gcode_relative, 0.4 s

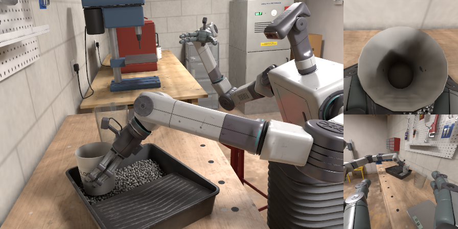R 464 -339 320, 44 90 -7, 90 -43 13, 126, tips 0 -75 146, 12 74 147, -12 74 147. L 863 270 81, 74 -4 -67, -8 -100 -2, 78, tips 0 50 145, 12 -46 146, -12 -45 146. Camera 732 981 477, -10 -93 -34, -99 12 -6

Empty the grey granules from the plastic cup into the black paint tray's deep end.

T1 G91 G1 X0.3 Y-0.4 Z-0.2
T2 G91 G1 X13.7 Y-11.2 Z2.9 A0.0 B0.0 C0.0 S63.2
